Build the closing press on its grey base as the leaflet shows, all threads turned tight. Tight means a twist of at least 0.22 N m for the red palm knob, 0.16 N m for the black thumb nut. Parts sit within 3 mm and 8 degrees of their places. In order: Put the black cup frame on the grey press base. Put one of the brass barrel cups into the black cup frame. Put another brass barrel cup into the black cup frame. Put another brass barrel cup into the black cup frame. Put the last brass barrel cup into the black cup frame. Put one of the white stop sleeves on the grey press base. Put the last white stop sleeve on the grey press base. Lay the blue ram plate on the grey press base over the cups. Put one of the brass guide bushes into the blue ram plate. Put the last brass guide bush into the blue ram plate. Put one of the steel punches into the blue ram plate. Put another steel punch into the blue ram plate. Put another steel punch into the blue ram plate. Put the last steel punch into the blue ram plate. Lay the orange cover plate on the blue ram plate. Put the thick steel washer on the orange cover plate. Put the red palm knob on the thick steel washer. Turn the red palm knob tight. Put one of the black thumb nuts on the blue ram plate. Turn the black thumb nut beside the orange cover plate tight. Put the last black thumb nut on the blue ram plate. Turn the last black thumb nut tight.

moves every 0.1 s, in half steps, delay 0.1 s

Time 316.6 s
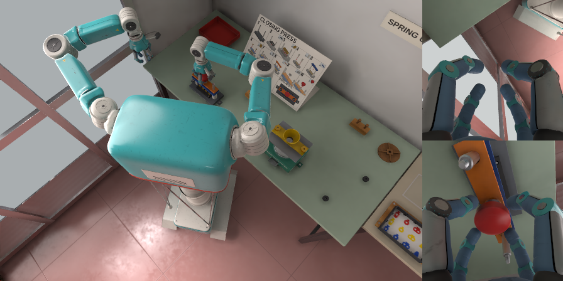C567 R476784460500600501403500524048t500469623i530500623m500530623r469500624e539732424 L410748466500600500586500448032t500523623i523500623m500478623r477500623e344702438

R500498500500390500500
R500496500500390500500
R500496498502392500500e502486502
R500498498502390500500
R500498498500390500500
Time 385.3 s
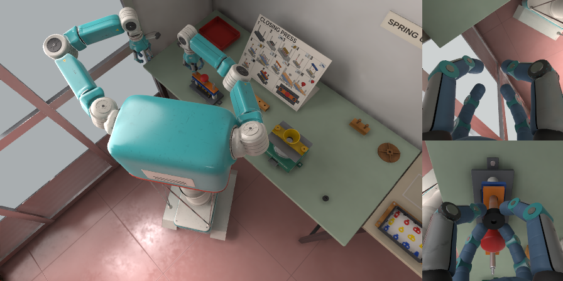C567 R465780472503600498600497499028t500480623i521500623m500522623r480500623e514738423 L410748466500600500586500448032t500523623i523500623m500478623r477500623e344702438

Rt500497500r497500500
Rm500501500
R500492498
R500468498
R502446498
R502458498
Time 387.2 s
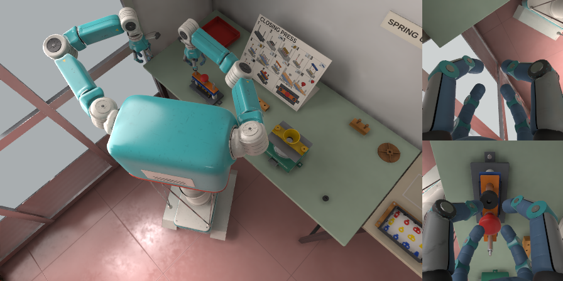C567 R470771471503600499600497498035t500475623i525500623m500524623r476500623e517734424 L410748466500600500586500448032t500523623i523500623m500478623r477500623e344702438

R604492477500506500500
R608498477500506500500
R610498476500506500500
R610496476498506500500
R610496478500504500500
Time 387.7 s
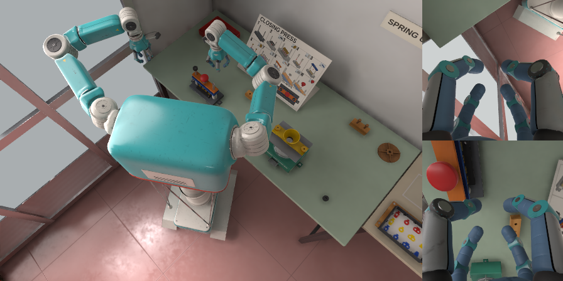C567 R498770466503600499600497493038t500474623i526500623m500525623r474500623e545739421 L410748466500600500586500448032t500523623i523500623m500478623r477500623e344702438

R608498479500504500500
R608498479500506500500e582502457
R608496479500506500500
R608496479500506500500
R608498477500506500500
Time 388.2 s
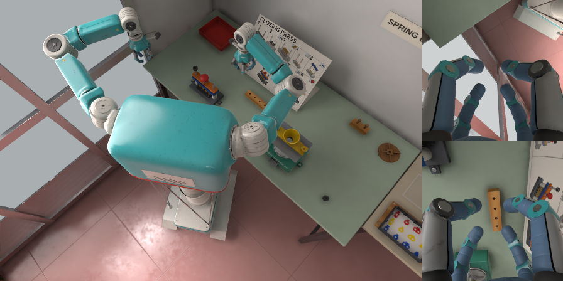C567 R528770460502600499599498488038t500474623i526500623m500525623r474500623e567741410 L410748466500600500586500448032t500523623i523500623m500478623r477500623e344702438

R608498477500506500500
R607496473500506500500
R603496465500506500500
R598498458
R595498452500504500500
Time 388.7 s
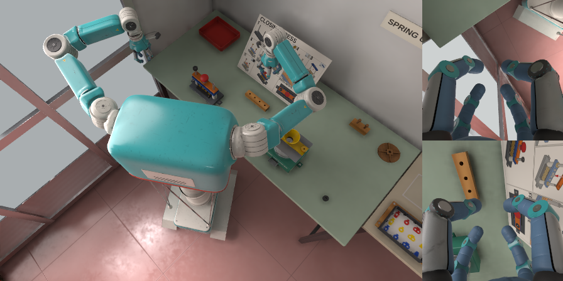C567 R556770453502600499598498483038t500474623i526500623m500525623r474500623e584740394 L410748466500600500586500448032t500523623i523500623m500478623r477500623e344702438

R592496447500506500500
R589496439500506500500
R585498430500506500500e543476413
R582498426500506500500
R580498425500506500500
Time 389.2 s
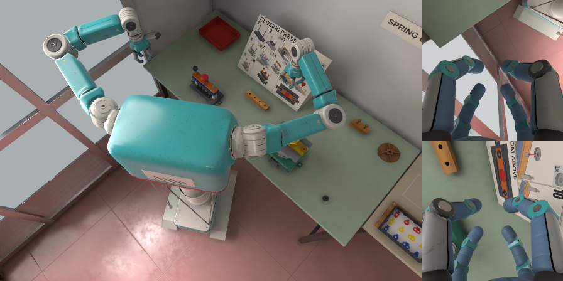C567 R580770437502600499597498478038t500474623i526500623m500525623r474500623e597737373 L410748466500600500586500448032t500523623i523500623m500478623r477500623e344702438

R580498423500506500500
R580498423500506500500
R580498423500506500500
R580498423500506500500
R580498423500506500500
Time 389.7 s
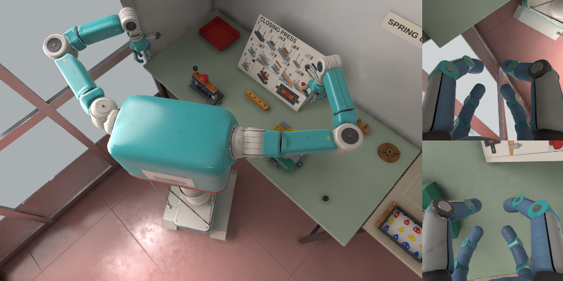C567 R602770416501600499596499472038t500474623i526500623m500525623r474500623e603726347 L410748466500600500586500448032t500523623i523500623m500478623r477500623e344702438

R572498426e492448434
R565498430498504500500e491484441
R555500423498506500500e491514437
R548502414500506500500e488528431 Le500498500
R534498407500506500500e485538428 Le500500500
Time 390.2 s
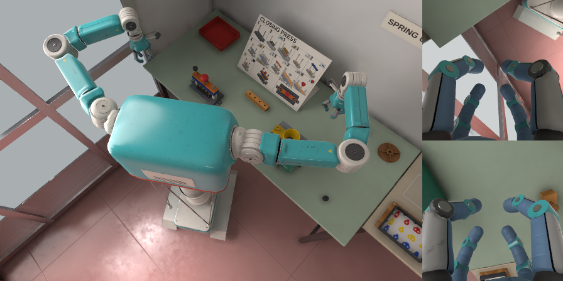C567 R620770396501600499595499468038t500474623i526500623m500525623r474500623e602718328 L410748466500600500586500448032t500523623i523500623m500478623r477500623e344702438

R523498402500506498500e478548423
R508498399498506498500e471548420
R495498395498506500500e465532417
R485498393498506500500e456530412
R479496392500506500500e448532414
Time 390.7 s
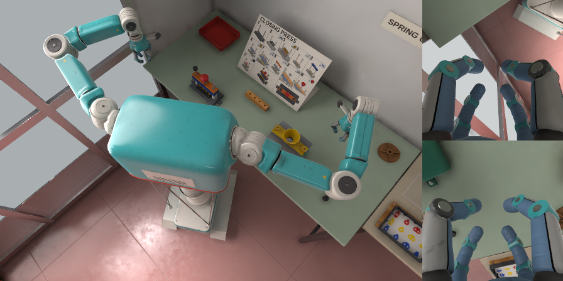C567 R623770369501600499593499463038t500474623i526500623m500525623r474500623e595729307 L410748466500600500586500448032t500523623i523500623m500478623r477500623e344702438

R476498390500506500500e443530419
R477500392498506500500
R477500392498506500500
R476500390
R477500392500504502500
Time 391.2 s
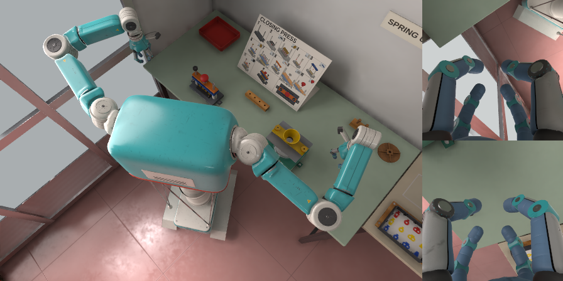C567 R616770337501600499591499458038t500474623i526500623m500525623r474500623e575738282 L410748466500600500586500448032t500523623i523500623m500478623r477500623e344702438

R477502396500506502500
R479514408500506500500
R484532424500506500500
R488554445500506500500
R494574467498506500500
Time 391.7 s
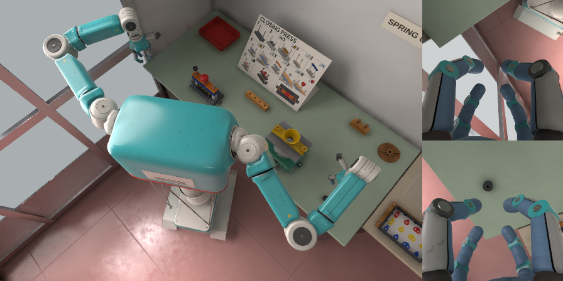C567 R611775316501600500589499453038t500474623i526500623m500525623r474500623e559741272 L410748466500600500586500448032t500523623i523500623m500478623r477500623e344702438

R497590484498506500500
R499602496500506502500
R500604500
R500598500500502500500
R500568500
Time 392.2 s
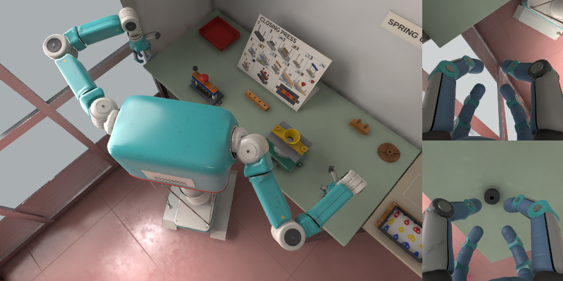C567 R611804312500600499586500450038t500474623i526500623m500525623r474500623e551754273 L410748466500600500586500448032t500523623i523500623m500478623r477500623e344702438

R500526500
hold
hold
hold
R500510500
R498522498
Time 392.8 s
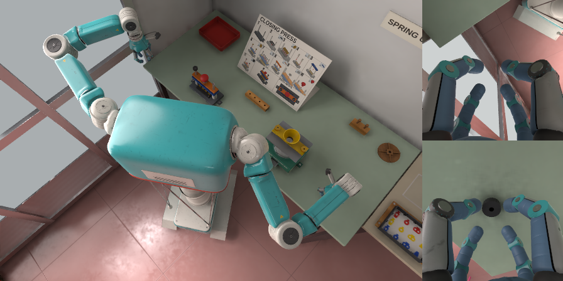C567 R611807312500600499586500449038t500474623i526500623m500525623r474500623e550756273 L410748466500600500586500448032t500523623i523500623m500478623r477500623e344702438

R498526498
R500522498
R500514500
hold
hold
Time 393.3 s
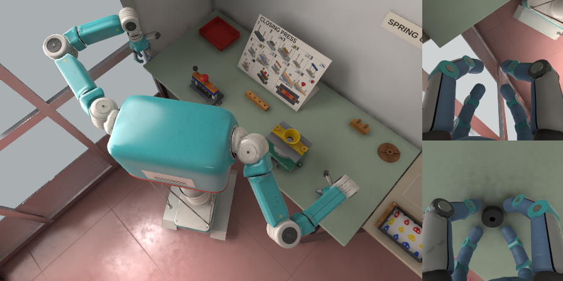C567 R610813312500600499586500449038t500474623i526500623m500525623r474500623e549758274 L410748466500600500586500448032t500523623i523500623m500478623r477500623e344702438

hold
R500500500
Rt500503500i496500500m500496500r503500500
R500500500t500504501i495500500m500495500r504500501
Ri495500500
Rt500504500i495500500m500495500r505500500
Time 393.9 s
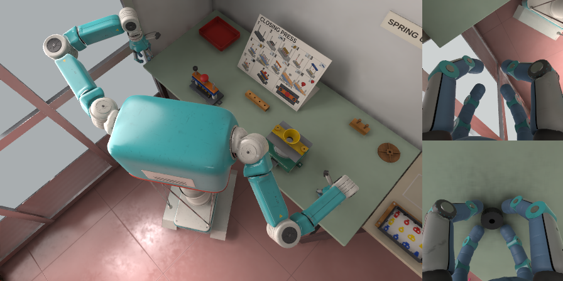C567 R610814312500600499586500449031t500477623i522500623m500522623r477500623e549758274 L410748466500600500586500448032t500523623i523500623m500478623r477500623e344702438

Rt500506500i495500500m500495500r506500500
Ri495500500m500495500r506500500
Rt500505500i494500500m500495500r505500500
Rt500501500i494500500m500499500r506500500
Rt500503499i495500498m500495498r505500498
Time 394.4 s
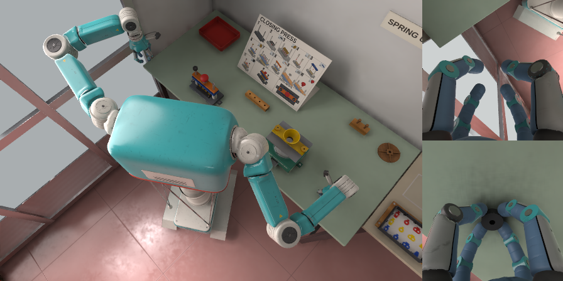C567 R610814312500600499586500449022t500482624i517500624m500517624r482500624e549758274 L410748466500600500586500448032t500523623i523500623m500478623r477500623e344702438

Rt500507497i491500495m500490495r510500495
Rt500511495i486500492m500485493r515500492
Rt500510495m500486493
R500496500r513500493
R500488500
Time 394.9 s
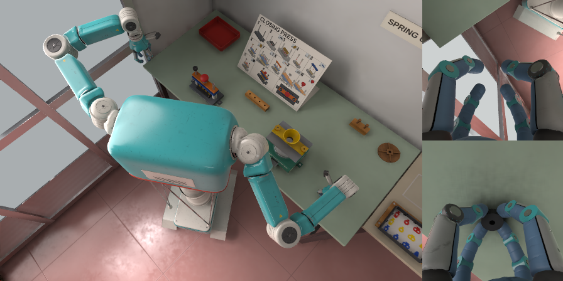C567 R610814312500600499586500449019t500483623i516500623m500516623r483500623e549758274 L410748466500600500586500448032t500523623i523500623m500478623r477500623e344702438

R500478500
R500460498
R498448498
R500462500
R500486500
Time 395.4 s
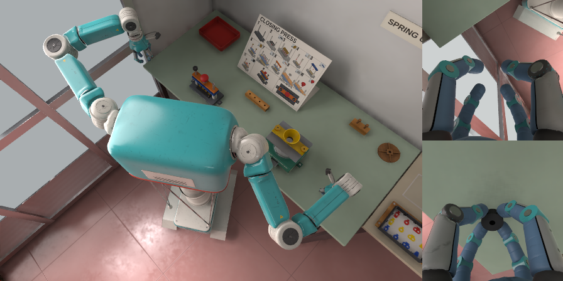C567 R610805312500600499586500449019t500484623i516500623m500516623r483500623e550755273 L410748466500600500586500448032t500523623i523500623m500478623r477500623e344702438

hold
hold
R498464523500484500500
R496430547500468500500
R495420562500462500500
R494428566500462500500
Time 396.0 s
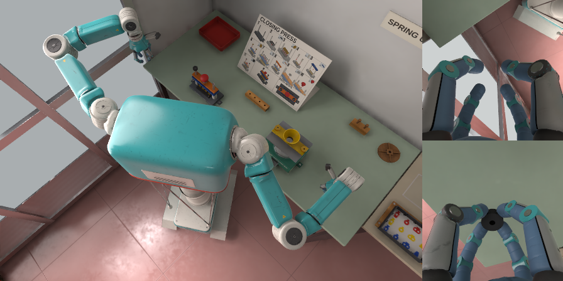C567 R610798317500600499591500460019t500484623i516500623m500516623r483500623e554752273 L410748466500600501586500448032t500523623i523500623m500478623r477500623e344702438

R495440572500462500500
R494452580500462500500
R494460589502462500500
R494466592502462500500
R492468593500462500500
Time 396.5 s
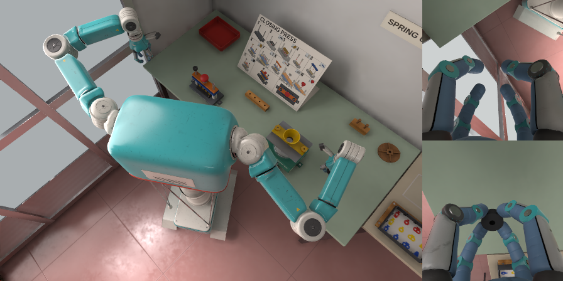C567 R608783338501600499600499494019t500484623i516500623m500516623r483500623e569745280 L410748466500600500586500448032t500523623i523500623m500478623r477500623e344702438

R492466593500462500500e568458553
R492466593500462500500e567440555
R492466593500462500500e562446562
R494466592502462500500e555458571
R494468592502462502500
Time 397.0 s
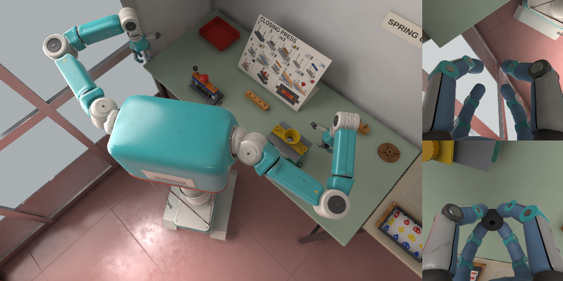C567 R606775363501600499596500530019t500484623i516500623m500516623r483500623e587734295 L410748466500600501586500448032t500523623i523500623m500478623r477500623e344702438

R492468593500462502500
R493468587500464500500
R495478554502478498500
R499490516502492500500
hold
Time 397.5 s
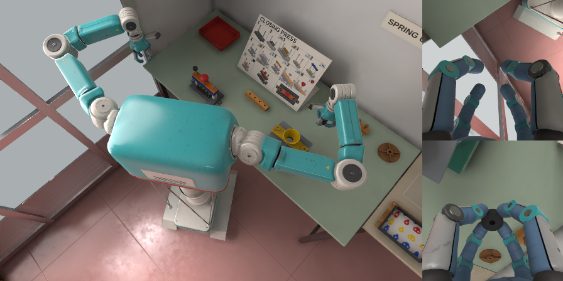C567 R605767386501600499582500557019t500484623i516500623m500516623r483500623e598722314 L410748466500600500586500448032t500523623i523500623m500478623r477500623e344702438

hold
hold
B498500505
B494500513
B490500524
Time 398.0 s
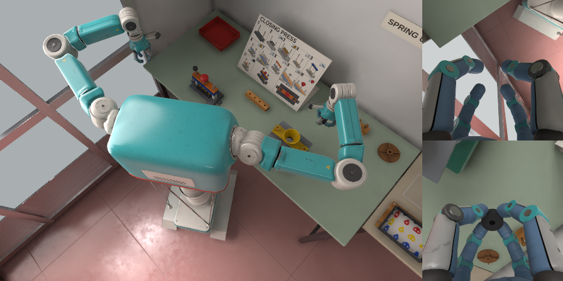C567 R605767386500600500581500558019t500484623i516500623m500516623r483500623e598723314 L410748466500600500586500448032t500523623i523500623m500478623r477500623e343702437

R497496496 B485500535
L497496496 B481501544
B478502553
B475502563
R500498502 L498498498 B471502576
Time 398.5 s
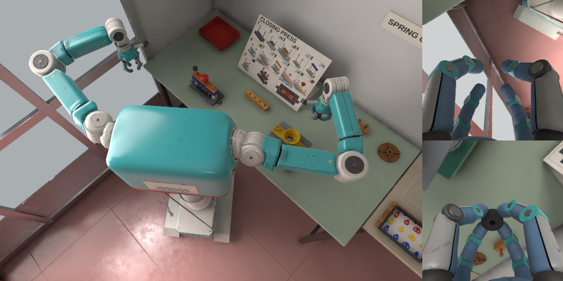C567 R600767393500600500575500567019t500484623i516500623m500516623r483500623e601723322 L397747452500600500591500458032t500523623i523500623m500478623r477500623e334702416

B469503586
R498498500 B467504595
B465504605
R500498502 B464504611
L500498498500498500500 B463505612
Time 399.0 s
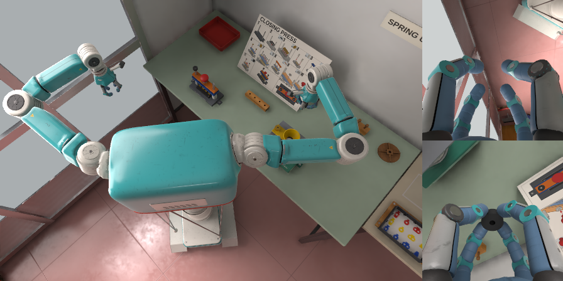C567 R586767409500600500558500582019t500484623i516500623m500516623r483500623e604722339 L376748420500600500598500479032t500523623i523500623m500478623r477500623e323702371

R500498502500498500500 B463506611
B463507610
B463509607
B465510604
R501498498 B467511600
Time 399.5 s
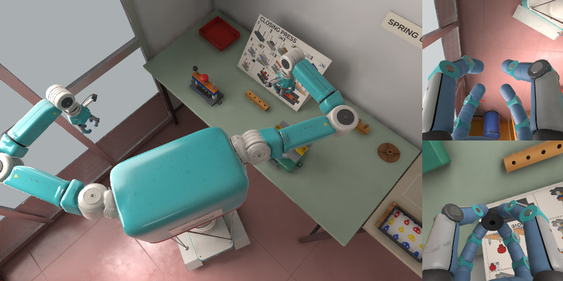C567 R564767426500600500531500595019t500484623i516500623m500516623r483500623e600722365 L359748376500600500600500509032t500523623i523500623m500478623r477500623e322702314

L499498502 B469513595
B471514589
B474515580
B478517571
R503498500 B482518562
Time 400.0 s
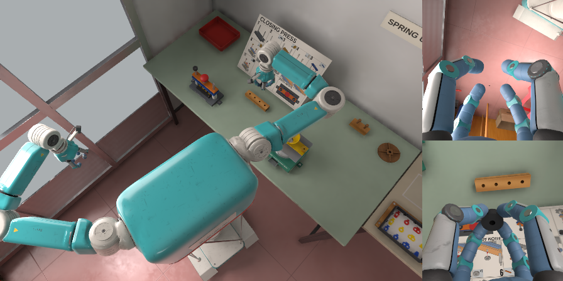C567 R543767435500600500510500600019t500484623i516500623m500516623r483500623e593722383 L355748341500600500595500531032t500523623i523500623m500478623r477500623e332702272

B486519552
R501498499500502500500 L501498501 B491520540
R500498500 L500498503500502500500
Ri486500492r512500494
R503500500
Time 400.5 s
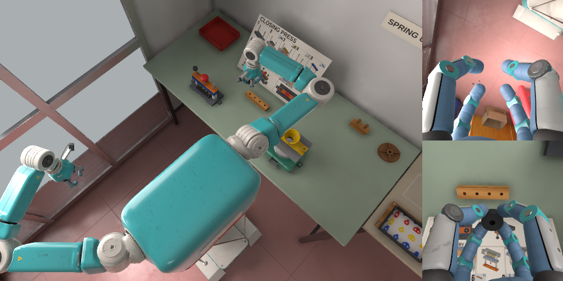C567 R531767439500600500499500600019t500484623i516500623m500516623r483500623e586722393 L354748324500600500591500541032t500523623i523500623m500478623r477500623e339702254

hold
R504496496 L503496497
hold
hold
hold
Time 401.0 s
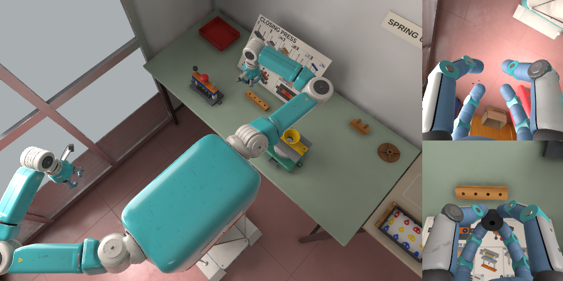C567 R531768439500600500498500600019t500484623i516500623m500516623r483500623e586723393 L354748324500600500591500541032t500523623i523500623m500478623r477500623e340702253

hold
hold
B500500500 E492500
E469500
E435500
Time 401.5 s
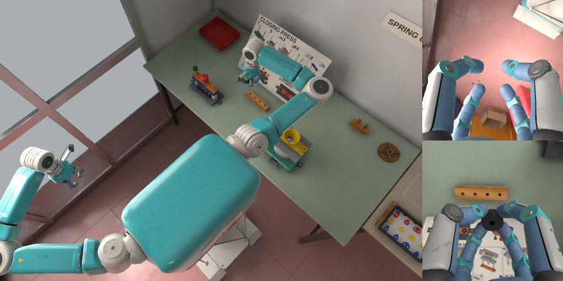C567 R530767439500600500498500600019t500484623i516500623m500516623r483500623e586723393 L354748324500600500591500541032t500523623i523500623m500478623r477500623e340702253

E403500
E382500
E380500
E395500
E427500
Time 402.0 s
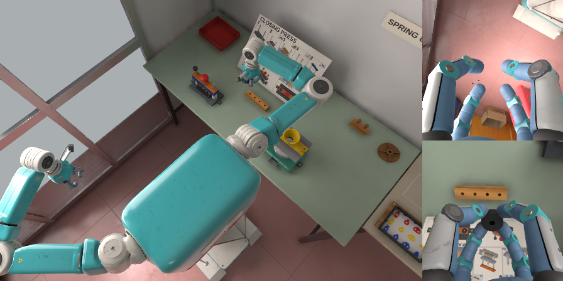C567 R530767439500600500498500600019t500484623i516500623m500516623r483500623e586723393 L354748323500600500591500542032t500523623i523500623m500478623r477500623e340702253

Ri487500493
hold
hold
hold
hold
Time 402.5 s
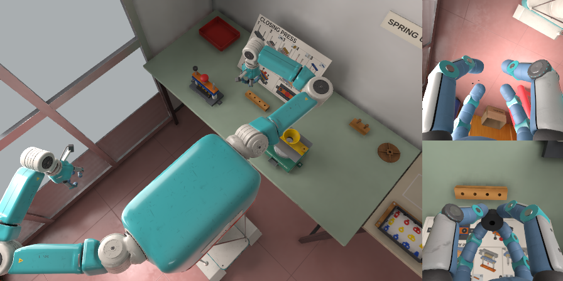C567 R530767439500600500498500600019t500484623i516500623m500516623r483500623e586723393 L354748323500600500591500542032t500523623i523500623m500478623r477500623e340702253

hold
R500498500500498500500
R494498500500484500500
R488496501500468500500
R486496503500462500500
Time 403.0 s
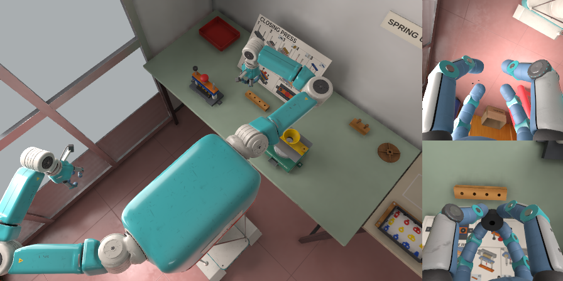C567 R530768439500600500493500600019t500484623i516500623m500516623r483500623e585723394 L354748323500600500591500542032t500523623i523500623m500478623r477500623e340702253

R486496503500462500500
R486496503500462500500
R486498503500462500500
R484496503502460500500
R486496501500460500500
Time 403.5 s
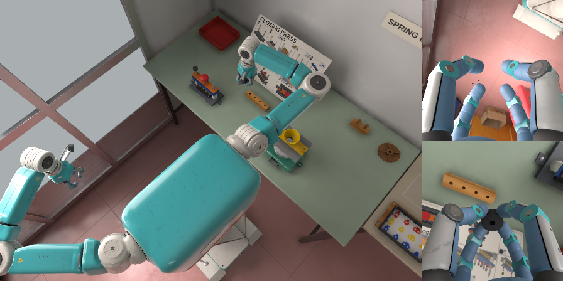C567 R526767441500600500459500591019t500484623i516500623m500516623r483500623e583720397 L354748323500600500591500542032t500523623i523500623m500478623r477500623e340702253

R486496501500462500500
R486498503500462500500i488500494
R486498503500462500500
R486496503500462500500e489480509
R484496503502462500500
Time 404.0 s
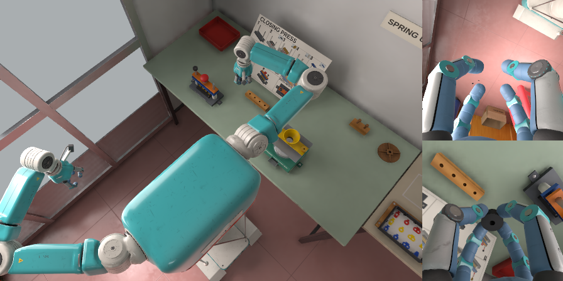C567 R522767441500600500429500570019t500484623i516500623m500516623r483500623e580717399 L354748323500600500591500542032t500523623i523500623m500478623r477500623e340702253

R484498501500462500500
R486496501500462500500
R486496503500462500500
R486496503500462500500
R486496503500460500500
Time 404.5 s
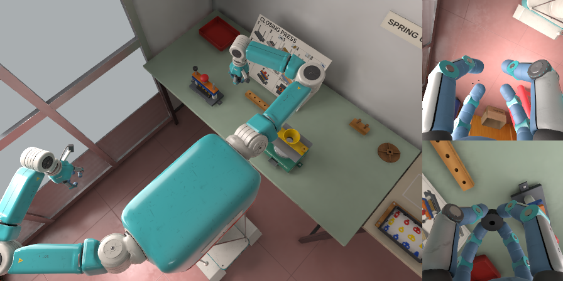C567 R517767442500600500409500541019t500484623i516500623m500516623r483500623e578712402 L354748323500600500591500542032t500523623i523500623m500478623r477500623e340702253

R486498503500460500500
R486496503500462500500
R486496503502462502500
R486496503502462502500
R486498501500462500500e480460505
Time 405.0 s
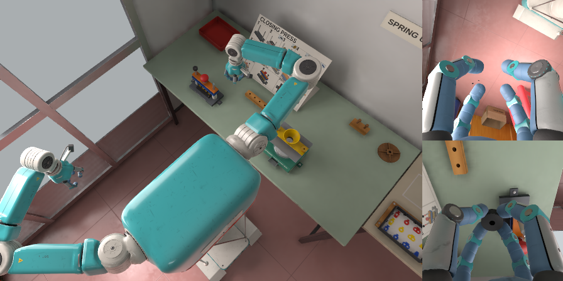C567 R513767443500600501400500505019t500484623i516500623m500516623r483500623e574707404 L354748323500600500591500542032t500523623i523500623m500478623r477500623e340702253

R484496501500462498500e476450505
R484496503500462500500e474456505
R486496503500460502500
R488498503500460500500
R484496503500462500500
